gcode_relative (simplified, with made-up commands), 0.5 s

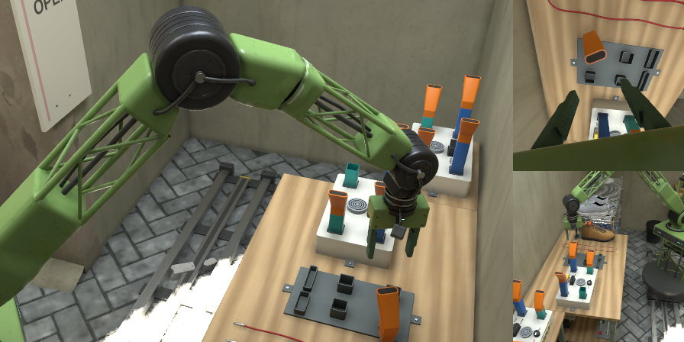R 914 -206 188, 0 1 -100, -91 41 0, 72. Base. Camera 239 -874 1049, 38 72 -58, 89 -46 1

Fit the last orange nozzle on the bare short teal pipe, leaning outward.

G91 G1 X-21.8 Y-35.7 Z-28.1 A-0.1 B0.0 C5.9 S72.3
